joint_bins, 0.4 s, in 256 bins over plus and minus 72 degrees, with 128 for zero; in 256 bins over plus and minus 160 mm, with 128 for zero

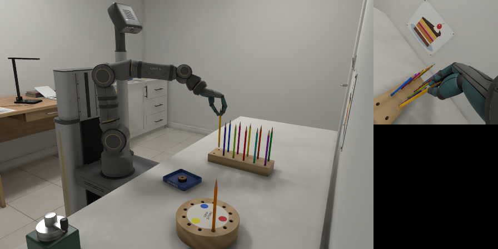R joints -35 -14 3 109 -29 37 37, 426 231 998, 28 8 -96, 92 27 29, 1, tips 13 32 104, 20 45 105, 5 45 105. Torso joints 356. Base. Camera 891 -728 1252, -52 80 -28, 83 55 3

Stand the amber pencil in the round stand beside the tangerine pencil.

147 121 127 138 110 116 142 0 128 128 128 128 128 128 128 128 128 128 128 128 128
